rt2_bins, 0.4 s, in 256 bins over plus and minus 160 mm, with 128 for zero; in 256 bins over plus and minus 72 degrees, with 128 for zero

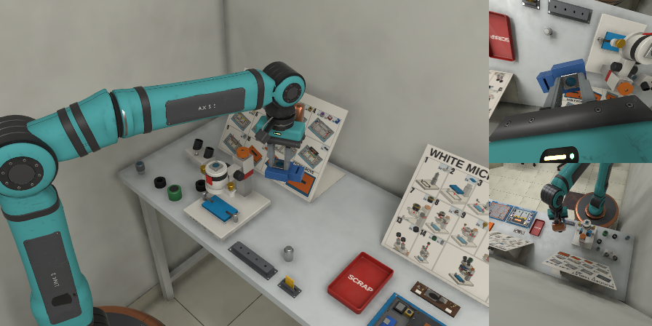R 637 -120 242, 0 0 -100, -50 87 1, 29. Base. Camera 28 -745 934, 49 61 -62, 77 -64 -3

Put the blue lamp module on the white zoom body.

0 117 141 132 128 128 99 255 128 128 128
